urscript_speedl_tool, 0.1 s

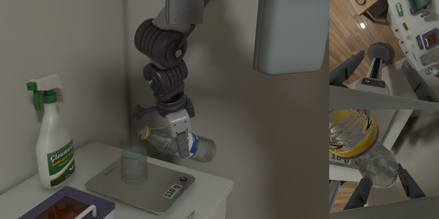R 41 425 834, 17 92 35, -27 -30 91, 59. L 28 24 185, 0 100 0, -27 0 96, 104. Camera 508, 0 37 93, 100 0 0

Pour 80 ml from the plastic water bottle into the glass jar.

speedl(in_tool([-0.002, 0.002, 0.013, 0.00, -0.30, -0.10]), a=5) # right
rq_move(130) # right
speedl(in_tool([0.000, 0.000, 0.000, 0.00, 0.00, 0.00]), a=5) # left
rq_move(0) # left
